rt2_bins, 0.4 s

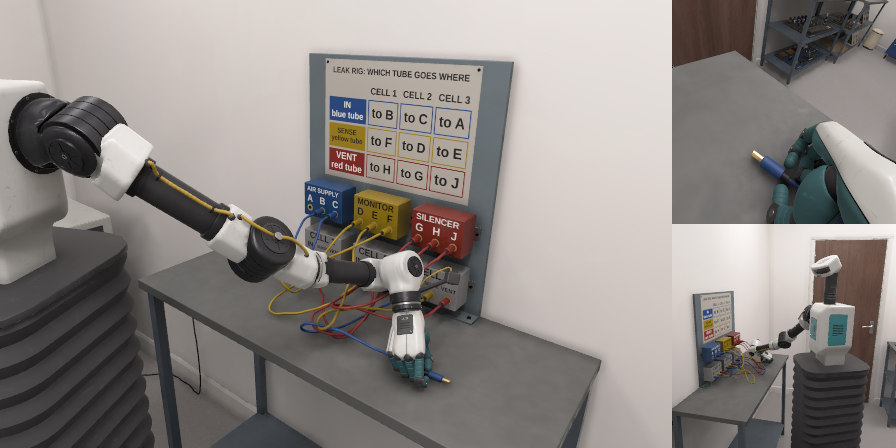R 200 -728 -4, 3 -35 -94, -99 9 -6, 10, tips 17 29 106, 18 65 107, 7 44 74, -10 40 66, -21 39 60. Base. Camera -641 -739 636, 91 22 -36, 24 -97 1

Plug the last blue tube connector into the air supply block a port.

0 129 130 129 128 128 128 224 128 128 128 128 128 128 128 128 128 128 128 128 128 128 128 128 128 128
